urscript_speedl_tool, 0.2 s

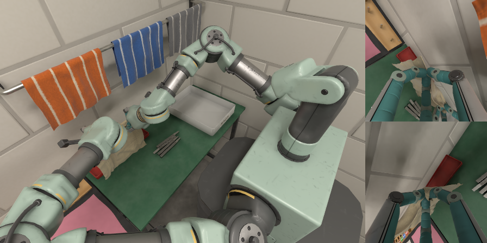R -229 565 555, -56 69 46, 54 73 -43, 1, tips 0 -8 143, 8 4 143, -8 4 143. L -333 530 426, -57 67 47, -53 -74 42, 0, tips 0 9 144, 5 -3 142, -5 -3 141. Base. Camera 1625, -2 72 70, 100 3 0

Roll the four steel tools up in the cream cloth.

speedl(in_tool([-0.015, 0.036, 0.027, -0.12, -0.01, 0.00]), a=5) # right
rq_move(206) # right
set_thumb([0.000, 0.000, 0.000]) # right
set_index([0.000, 0.000, 0.000]) # right
set_middle([0.000, 0.000, 0.000]) # right
speedl(in_tool([-0.002, -0.001, 0.003, 0.04, 0.01, 0.01]), a=5) # left
rq_move(207) # left
set_thumb([0.000, 0.000, 0.000]) # left
set_index([0.000, 0.000, 0.000]) # left
set_middle([0.000, 0.000, 0.000]) # left
set_base([0.000, 0.000, 0.00])
